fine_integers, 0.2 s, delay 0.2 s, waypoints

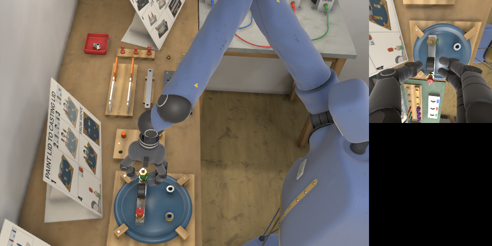R 656 79 180, 8 3 -100, -98 -15 -9, 37, tips 0 -31 177, 15 29 178, -15 30 179. Base. Camera 466 826 1389, 6 -63 -77, -98 -19 7
65609,7929,18009,-23249,19948,-671,3747,0,-3052,17658,1517,2904,17838,-1517,2986,17863,0,0,0

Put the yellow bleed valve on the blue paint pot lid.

65268,3801,19277,-25829,14299,-2308,3800,0,-3122,17655,1517,2894,17844,-1517,2965,17863,35,0,14
